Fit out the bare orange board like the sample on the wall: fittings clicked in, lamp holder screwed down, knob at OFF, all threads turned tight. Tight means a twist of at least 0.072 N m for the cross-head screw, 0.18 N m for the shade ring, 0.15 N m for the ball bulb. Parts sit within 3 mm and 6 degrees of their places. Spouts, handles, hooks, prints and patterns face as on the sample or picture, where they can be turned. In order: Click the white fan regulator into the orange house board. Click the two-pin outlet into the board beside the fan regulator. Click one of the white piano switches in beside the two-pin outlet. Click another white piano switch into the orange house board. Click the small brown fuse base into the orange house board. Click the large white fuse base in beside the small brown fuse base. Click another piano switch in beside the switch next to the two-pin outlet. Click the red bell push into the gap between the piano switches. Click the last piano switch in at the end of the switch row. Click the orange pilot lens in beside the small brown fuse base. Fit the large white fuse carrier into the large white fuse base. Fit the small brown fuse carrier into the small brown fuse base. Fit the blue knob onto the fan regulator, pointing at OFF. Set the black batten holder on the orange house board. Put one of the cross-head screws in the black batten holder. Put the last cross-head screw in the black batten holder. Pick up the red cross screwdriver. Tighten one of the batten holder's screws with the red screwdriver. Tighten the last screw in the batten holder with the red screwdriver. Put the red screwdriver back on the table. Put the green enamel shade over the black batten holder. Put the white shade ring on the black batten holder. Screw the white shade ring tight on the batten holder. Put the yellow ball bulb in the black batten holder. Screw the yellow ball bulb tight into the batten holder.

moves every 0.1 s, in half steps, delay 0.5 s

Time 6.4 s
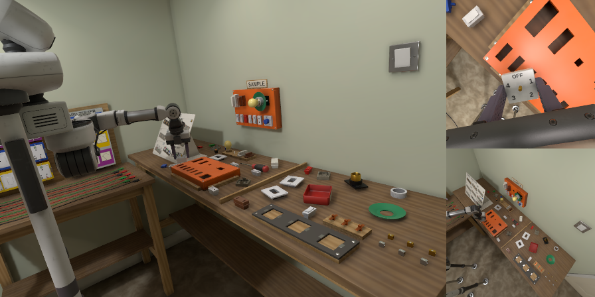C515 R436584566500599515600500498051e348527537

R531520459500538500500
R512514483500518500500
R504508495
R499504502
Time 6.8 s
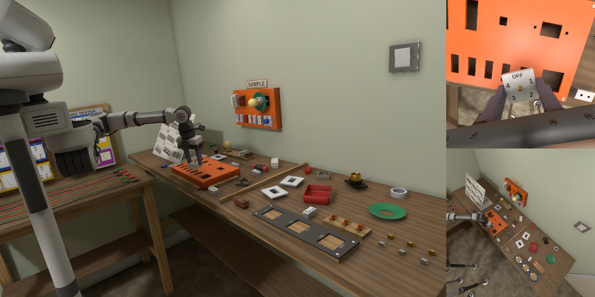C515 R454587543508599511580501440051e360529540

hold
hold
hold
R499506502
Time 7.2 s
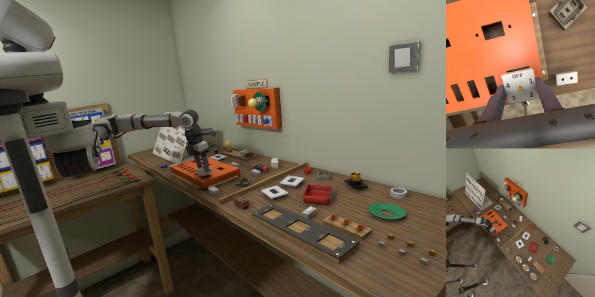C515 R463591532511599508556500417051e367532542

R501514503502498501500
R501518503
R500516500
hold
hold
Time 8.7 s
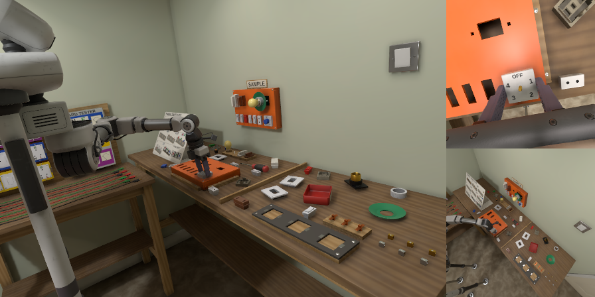C515 R463596533511599509557501418051e367534542

R500520500
R498508499
R498504499
R498500499
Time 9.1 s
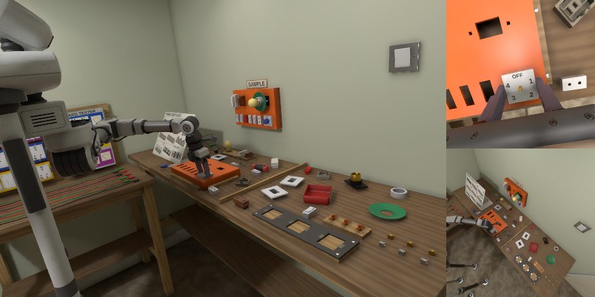C515 R463597533512599510557501418051e367536542

R498498499
hold
hold
R500498500497500501510
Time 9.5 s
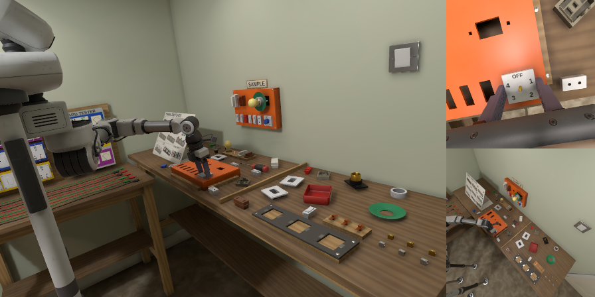C515 R463597533512599510557501418051e367535542

R501498498497500501509
hold
hold
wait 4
R500476500
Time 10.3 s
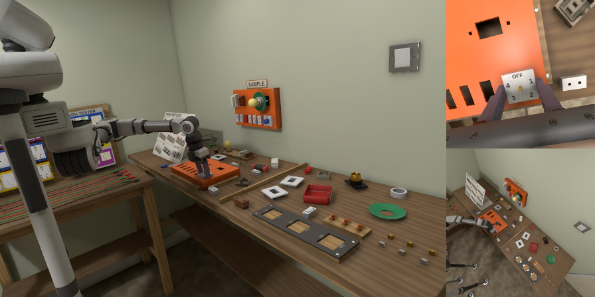C515 R463597533512599510557501418051e367535542

R501454498499492502480
R505452478498460504500
R514466456495428507500
R520484443493410506500
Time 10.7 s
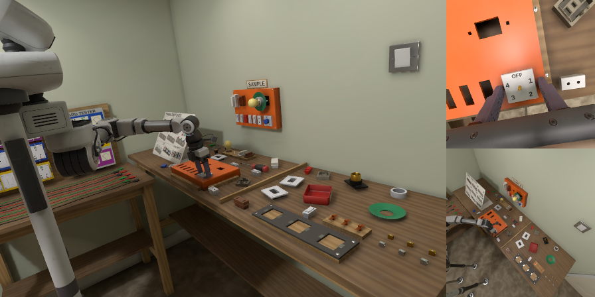C515 R463597533512599509557500418060e367535542

R521498441491402505500
R519508441490400502500
R520512443491400501500
R518518447492402499500
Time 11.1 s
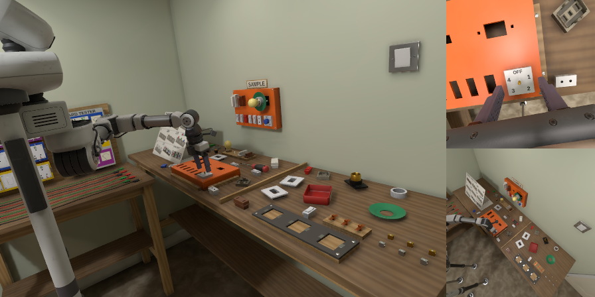C515 R463589531510599509566500425060e369531542

R519522451492408499500
R512526466494434498500
R507524483496462498500
R502516494498484499500
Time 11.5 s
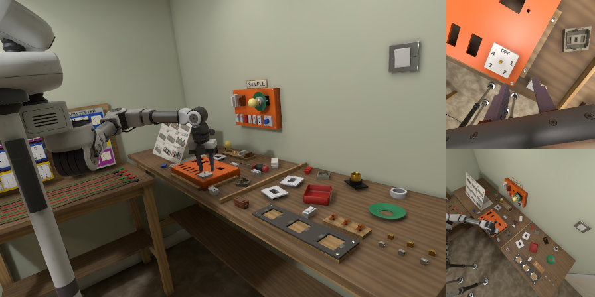C515 R467588519501600507599500484040e381527541

R501508498498494499500
R500504500
hold
hold
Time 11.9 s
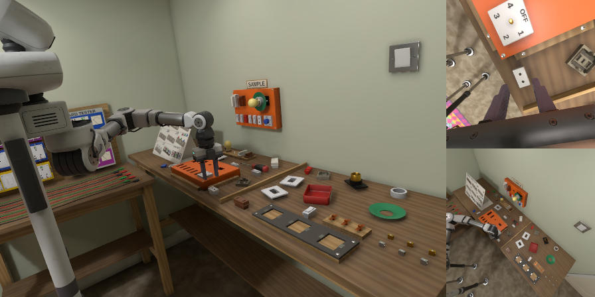C515 R471592509499600502589500545040e388527541

hold
R500512500
R502526501500498500500
R503540499
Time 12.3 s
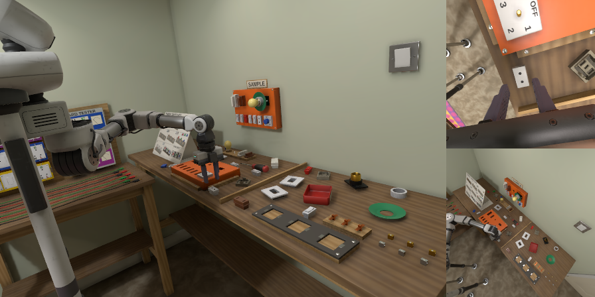C515 R472595508500600500585500552040e388529541

R503544499
R500536500
R499522502
R500510500
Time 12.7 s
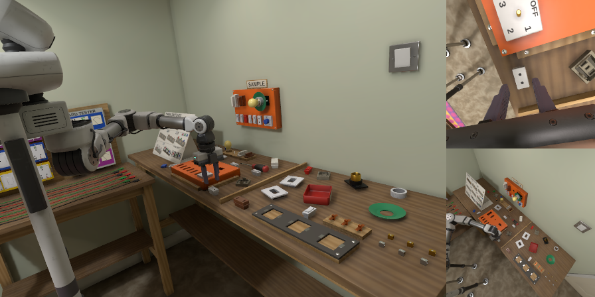C515 R471597508500600500585500552040e388529541

R500504500
hold
R500500500500500500473
hold
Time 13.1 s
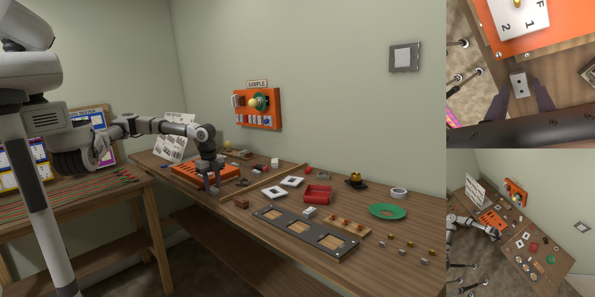C515 R472604508500600500585500553040e389533541

hold
hold
hold
hold
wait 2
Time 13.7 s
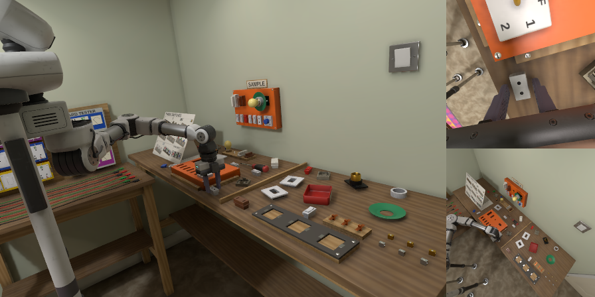C515 R472605508500600500585500553040e389534541

R500474500
R498444504
R491416522500494500500e477464499
R478406547500484500500
R463424576500456500500
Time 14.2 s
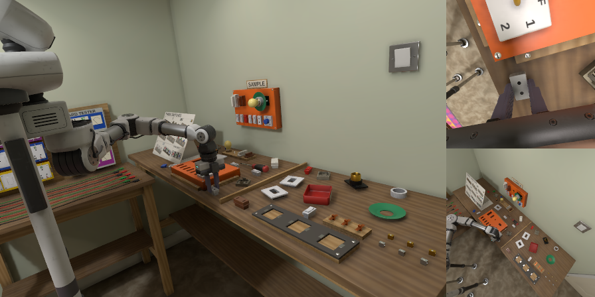C515 R472605508500600500585500553025e389534541

R455454596500428500500
R455480596499408502500
R460492583499398502500
R468500571502394501500
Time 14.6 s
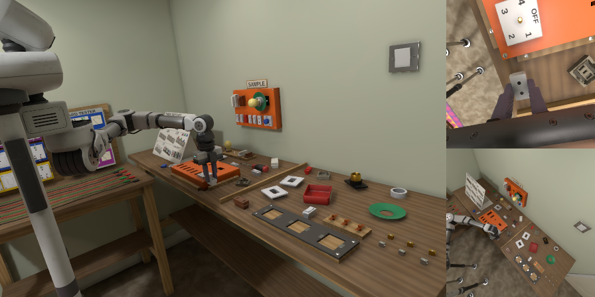C515 R471592511500600500583499555025e387529541

R471508562502394501500
R475522554502394501500
R479536545500402500500
R488540528500430500500
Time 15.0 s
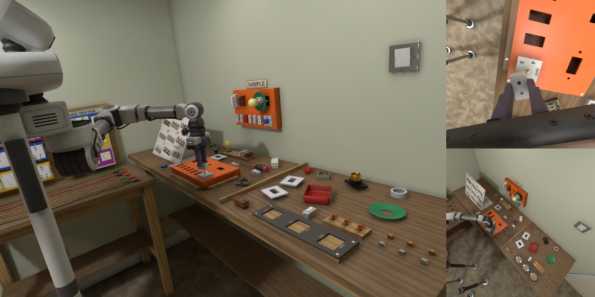C515 R461583530500600500543500590025e373523541

R495536511500460500500
R499524502502484501500
R500512500
R500504500500500500500
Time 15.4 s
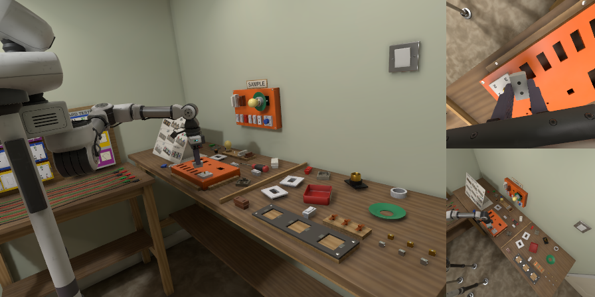C515 R455586543500600500467500594025e366520539

hold
hold
hold
R500500500501500498500
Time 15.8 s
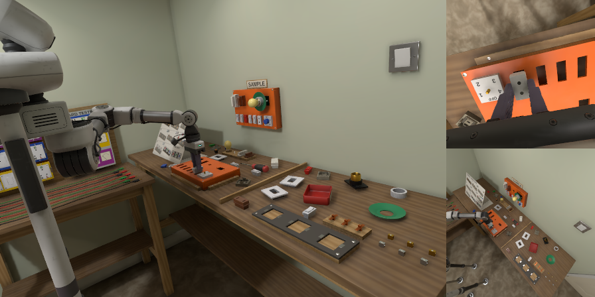C515 R454593545500600501443499583025e365521540

R500504500
R500510500
R500514500
hold
R500504500
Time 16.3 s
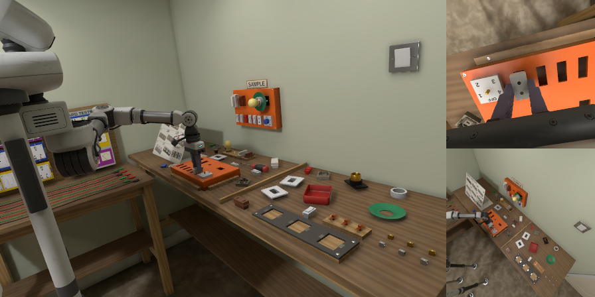C515 R454593545500600500443500582025e365522540

hold
hold
R500508500
R500518500
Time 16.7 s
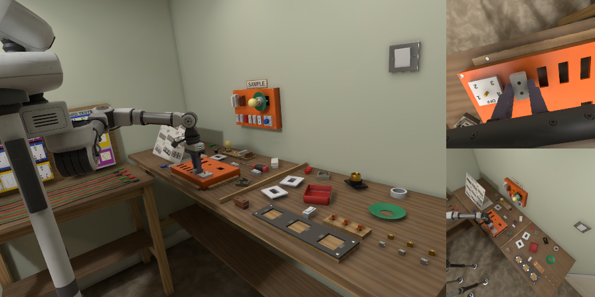C515 R454595545501600501443500582025e365522540

R500530500
R500534500
R500536500
hold
hold
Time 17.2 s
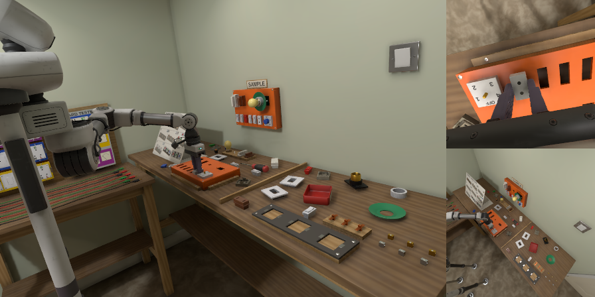C515 R454596545501600501443500582025e365523540

R498522499
R498510499
R498504499
R500500500
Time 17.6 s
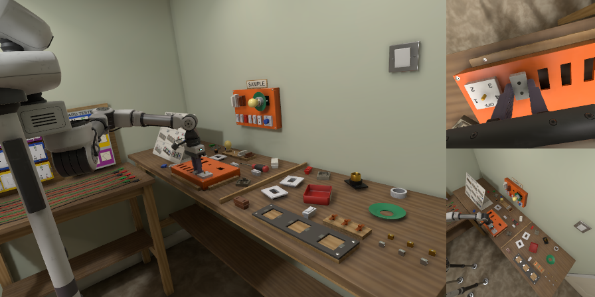C515 R454597545501600501443500582025e365524540

R500498500
hold
hold
R500496500500500500510
R500496500500500500505
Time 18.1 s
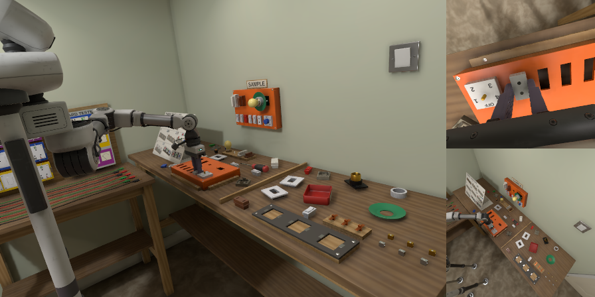C515 R454597545501600501443500582025e365524540

hold
R498498499
hold
hold
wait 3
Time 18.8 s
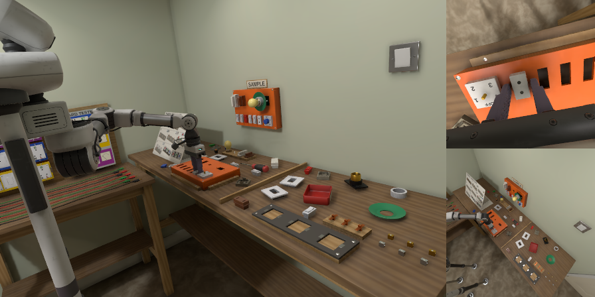C515 R454597545501600501443500582035e365523540

R498472504e496494498
R492446514500498500530
R468444549500492500500
R442462586499486502500
R428482608499474502500
R425498616500460500500
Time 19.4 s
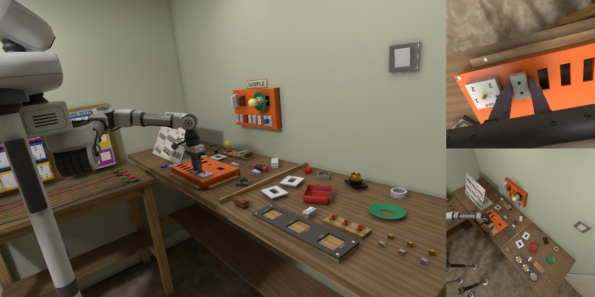C515 R454597545501600501443500582030e365523540

R425506616500444500500
R423508615500430500500
R423510615502416501500
R425514614502404501500
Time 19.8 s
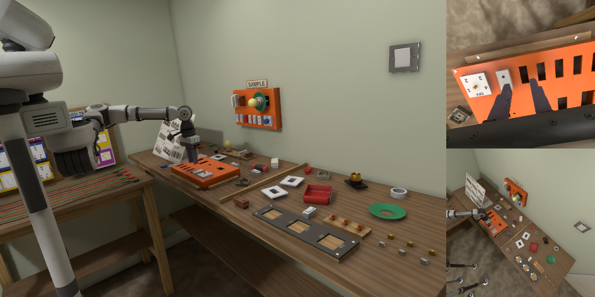C515 R446586558500600501437500578047e356520538

R430518607502398501500
R438522595502400501500
R457526566500424500500
R478528536500454500500
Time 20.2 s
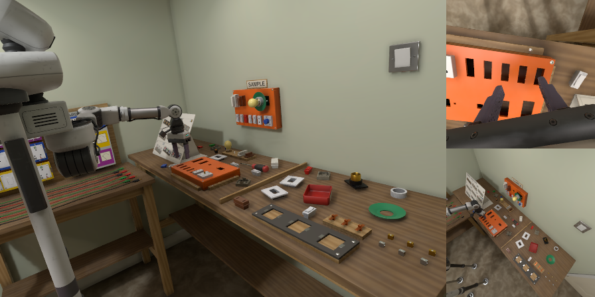C515 R431587579501600500413500550060e352521537

R492522514502480501500
R498512504
hold
hold
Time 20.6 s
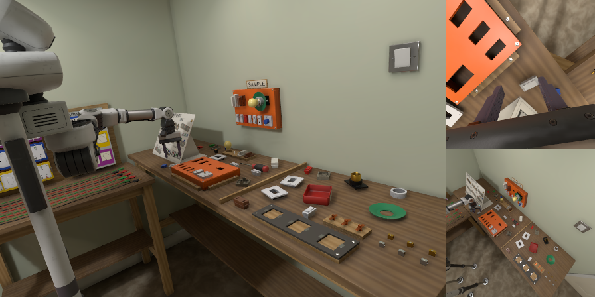C515 R416590602500600501402500481060e352524538

hold
R502514501500498500500
R501528503
R499540502500498500500
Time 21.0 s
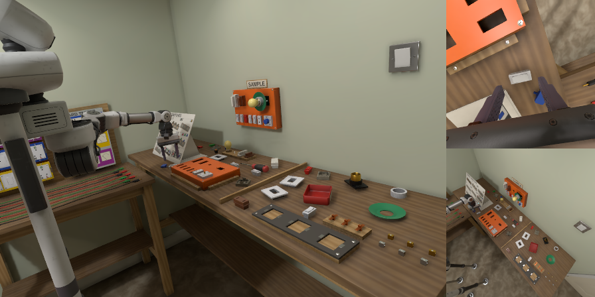C515 R413595606500600501408501461060e353526539

R500542500
R501536498
R501524498
R500510500
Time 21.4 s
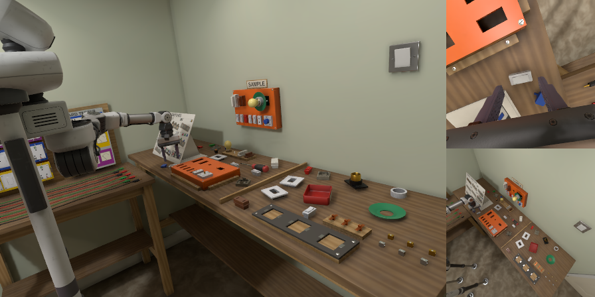C515 R413597607500600501408501460060e354528539

hold
hold
R500500500500500500473
hold
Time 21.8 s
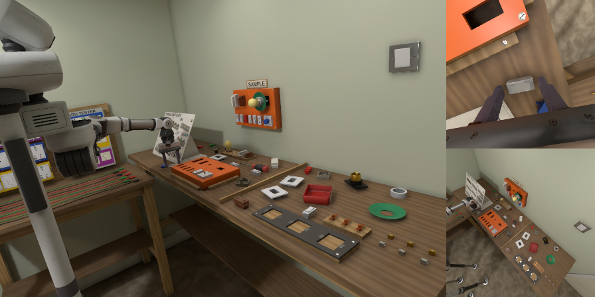C515 R413604607500600501409500459060e354531539

hold
hold
hold
hold
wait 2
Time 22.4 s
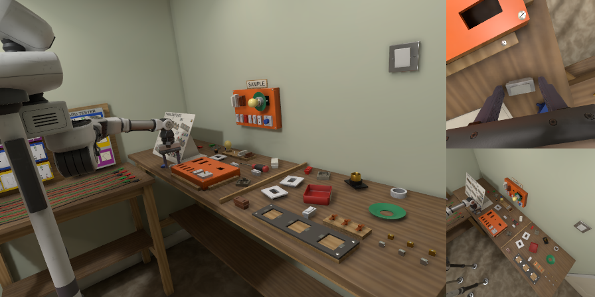C515 R413605607500600501409500459057e354531539

R500474500
R503446497
R517422475
R534418445500498500500
R552436418
R565464399497496501500e497470492
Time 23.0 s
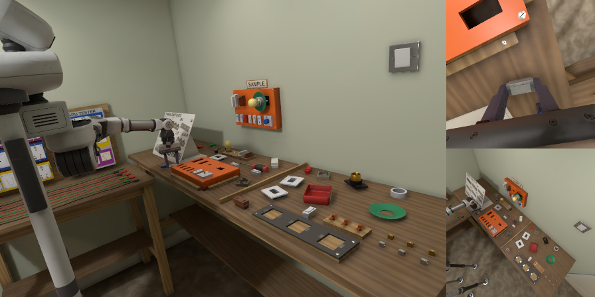C515 R413605607500600501409500459045e354531539

R572486392497492501500e504478495
R575496391498490499500
R574502388498488499500
R571506389498486499500
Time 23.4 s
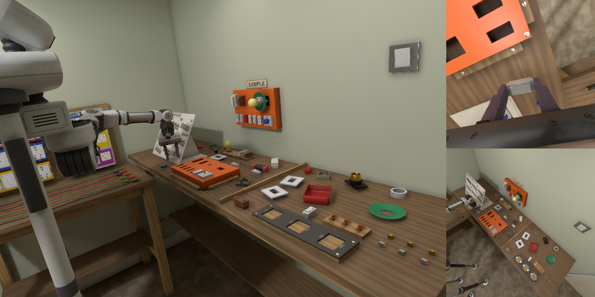C515 R418589599500600502409501459045e352520537

R568514396500484500500
R561522408500486500500
R541526439498490499500
R520526469498494499500
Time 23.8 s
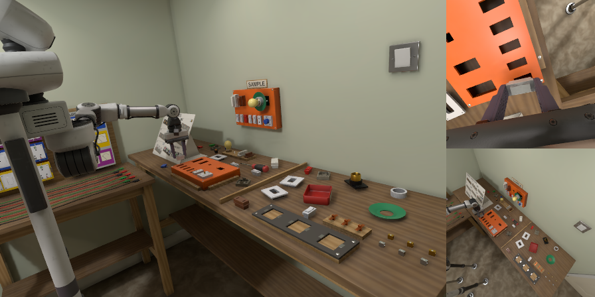C515 R433586576500600501411500454045e354515536

R507518490
R501510498
hold
hold
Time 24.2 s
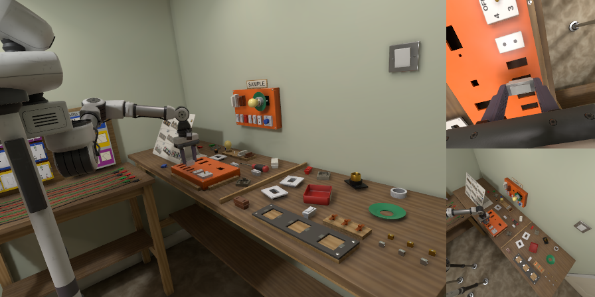C515 R447590556500600501417500445045e361513537

R500500500
hold
hold
R500502500
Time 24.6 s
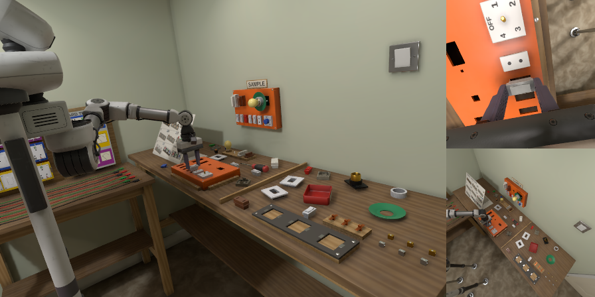C515 R448593554500600501418500443045e362514537

R500504500
R500510500
R500514500
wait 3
R501510498
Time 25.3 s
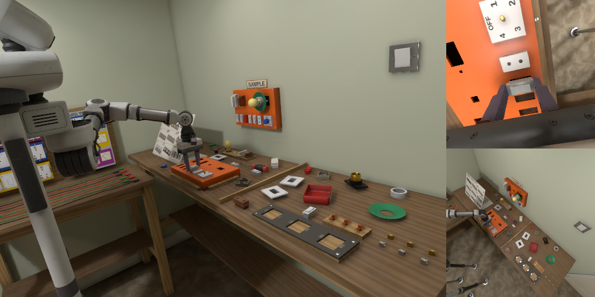C515 R448594554500600501418500443045e362515538

R501520498
R500530500501500498500
R500534500
R500538500
hold
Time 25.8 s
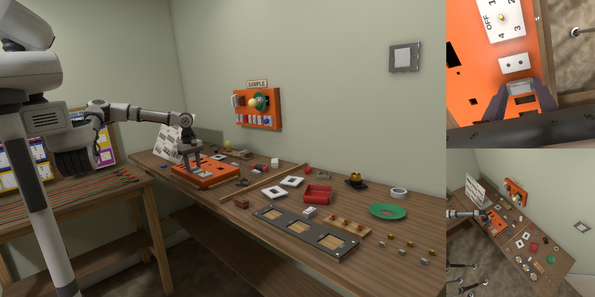C515 R448595554500600501418500443045e362515538

hold
R500522500
R500510500
R500504500
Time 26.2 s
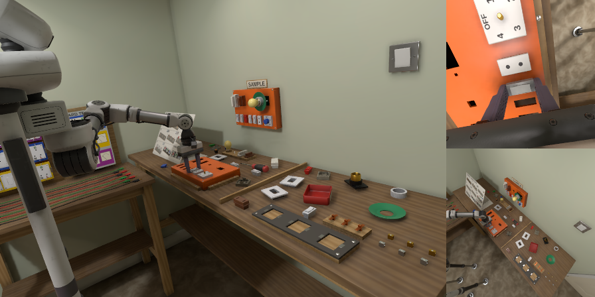C515 R448597554501600502418502443045e362517538

R500500500
R500498500
hold
R500496500
hold
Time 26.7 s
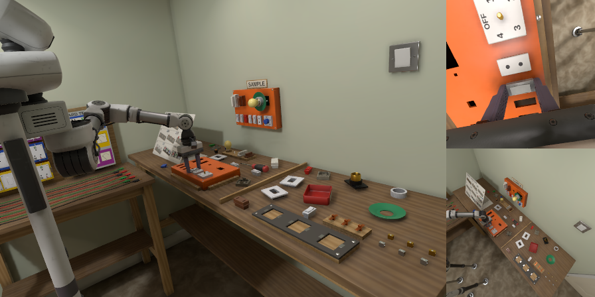C515 R448597554501600502418502443045e362516538

hold
R500496500499500502510
hold
hold
R500498500
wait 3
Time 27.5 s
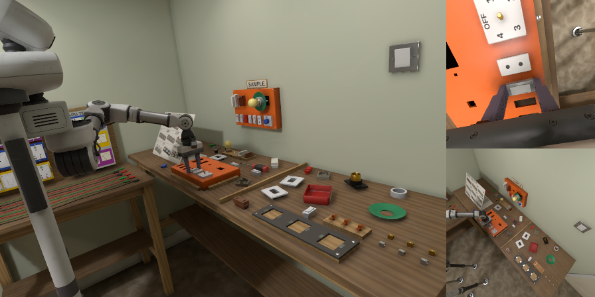C515 R448597554501600502418501443045e362516538

hold
R507476499500504500500
R521454496500514500505
R562454492500540500500
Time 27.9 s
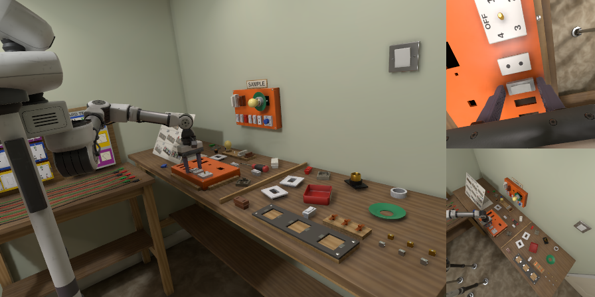C515 R449597554500600501418501443055e362516538

R603470487500566500500
R631486484500580500500
R633494483500584500500
R633498483500584500500
R633500485500584500500
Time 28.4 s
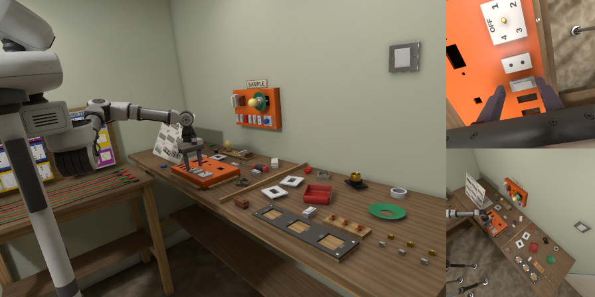C515 R450592553500600501415501447055e364514538

R633504483501584498500
R631508484503584499500
R626516486503580499500
R612522487501572498500
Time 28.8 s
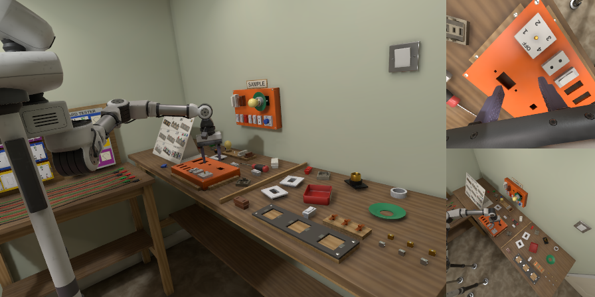C515 R475588550500600500400500498060e386518539

R575528493501550498500
R538526497503526499500
R514518502503510499500
R506510502
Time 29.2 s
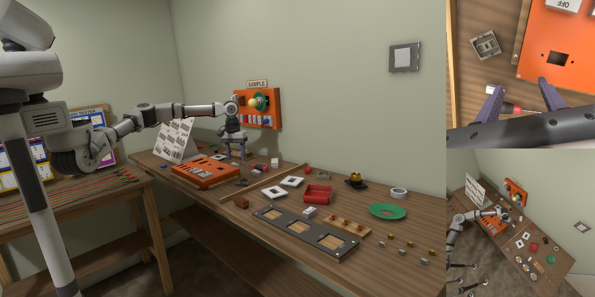C515 R506588546500600500421500562060e421528529

hold
hold
hold
R497512501
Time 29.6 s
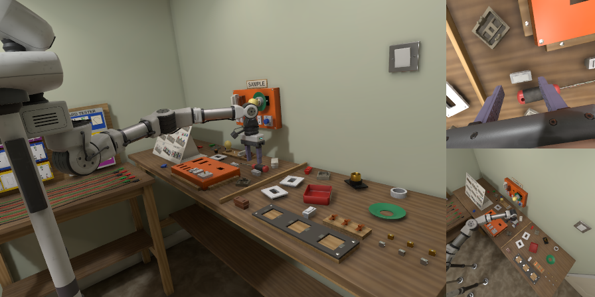C515 R520593544500600500444500583060e432532522

R497528501500502500500
R499542502
R499544502
R500536500
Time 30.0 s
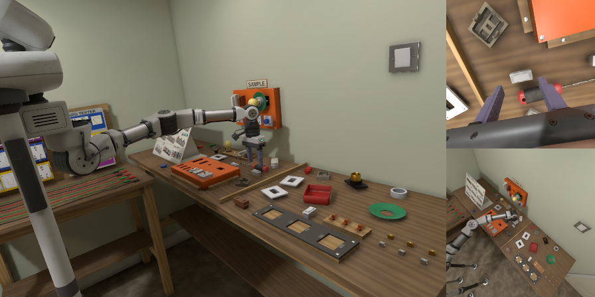C515 R520594545501600501445500583060e433533522

R500524500
R500512500
hold
hold
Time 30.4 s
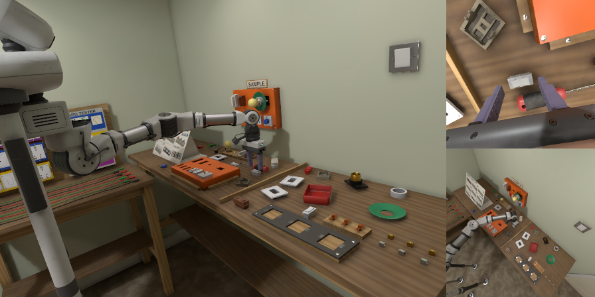C515 R520602545500600501446500584060e433537522

R500500500500500500473
hold
hold
hold
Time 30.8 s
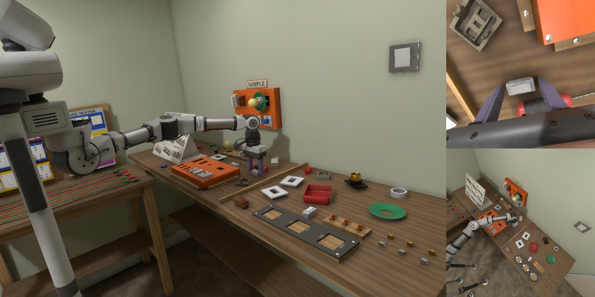C515 R520605545500600501446500584060e433538522

hold
hold
hold
hold
R500472500
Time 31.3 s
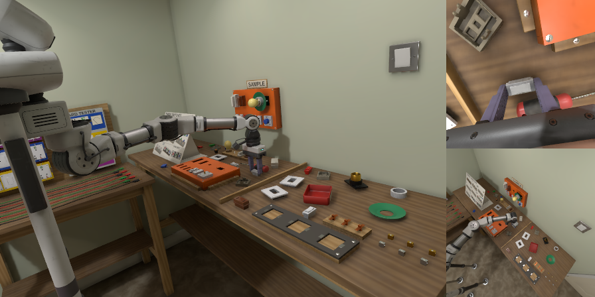C515 R520605545500600501446500584045e433539522

R495442502
R471416512500502500500
R443412521500504500500
R410432533498510499500
R387462541497518501500
R375484544497528501500
R374494546499538502500
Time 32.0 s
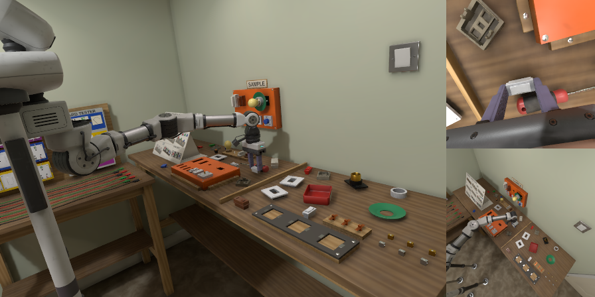C515 R520599545501600501446500584045e432535523

R372500545499548502500
R372504545499556502500
R374506546500566500500
R374508546500576500500
